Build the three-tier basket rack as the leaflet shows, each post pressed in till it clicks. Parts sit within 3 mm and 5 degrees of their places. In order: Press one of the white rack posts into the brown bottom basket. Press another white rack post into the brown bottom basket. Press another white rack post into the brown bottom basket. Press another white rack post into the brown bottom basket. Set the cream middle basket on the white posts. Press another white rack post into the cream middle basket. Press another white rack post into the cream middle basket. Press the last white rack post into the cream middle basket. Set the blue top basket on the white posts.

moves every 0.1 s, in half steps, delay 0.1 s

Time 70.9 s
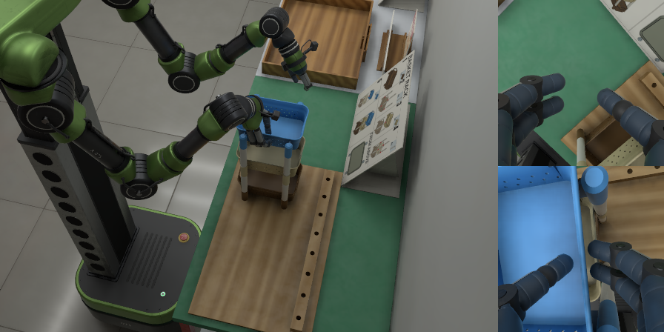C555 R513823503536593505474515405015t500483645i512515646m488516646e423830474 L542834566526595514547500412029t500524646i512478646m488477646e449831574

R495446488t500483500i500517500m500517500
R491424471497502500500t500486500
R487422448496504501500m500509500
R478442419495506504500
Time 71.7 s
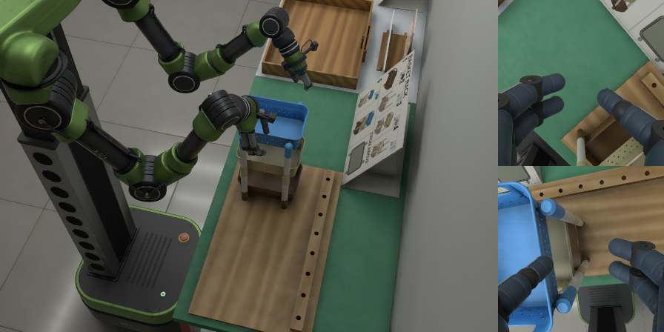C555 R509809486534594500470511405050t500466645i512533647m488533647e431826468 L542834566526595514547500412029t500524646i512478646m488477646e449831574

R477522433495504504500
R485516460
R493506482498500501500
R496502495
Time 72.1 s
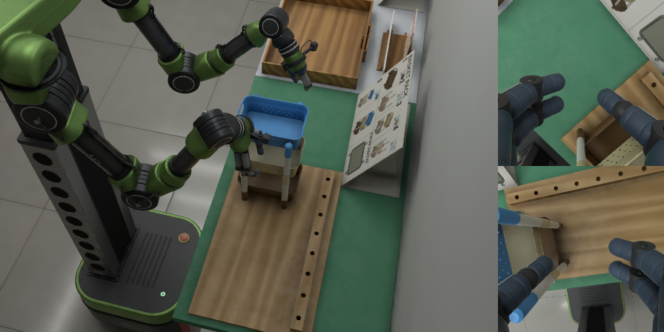C555 R505813473532595496467508406050t500466645i512533647m488533647e427828464 L542834565526595514547500412029t500524646i512478646m488477646e448831574

hold
hold
R497498500
hold
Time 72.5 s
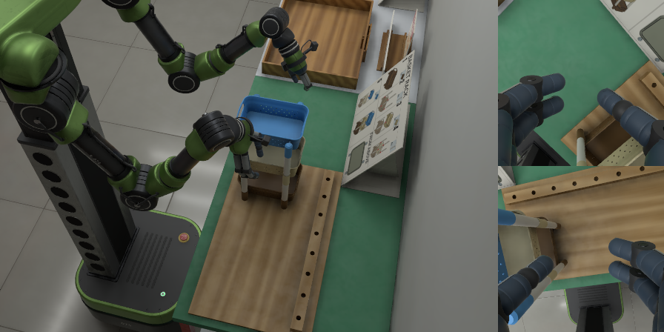C555 R505813472532595496467507406050t500466645i512533647m488533647e427828464 L542834566526595514547500412029t500524646i512478646m488477646e449831574

hold
hold
hold
hold
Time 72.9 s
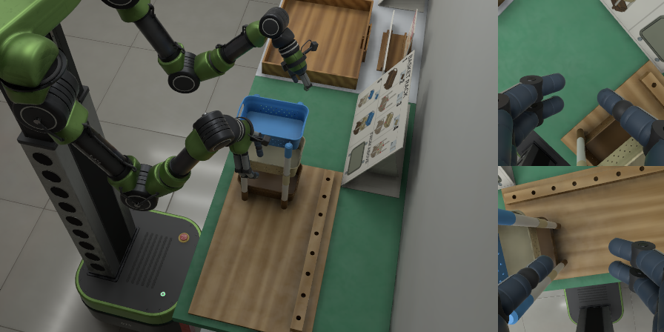C555 R505813472532595496467507406050t500466645i512533647m488533647e427828464 L542834566526595514547500412029t500524646i512478646m488477646e448831574

hold
hold
hold
hold
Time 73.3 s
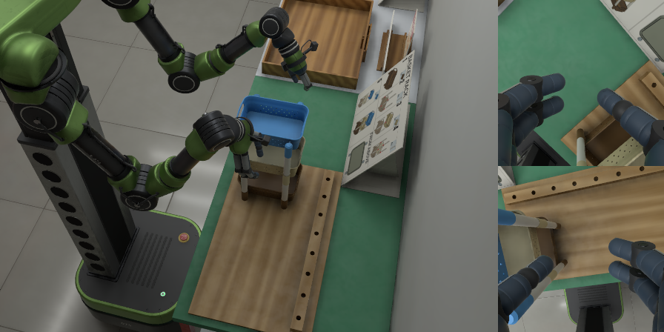C555 R505813472532595496467507406050t500466645i512533647m488533647e427828464 L542834566526595514547500412029t500524646i512478646m488477646e448831574

done
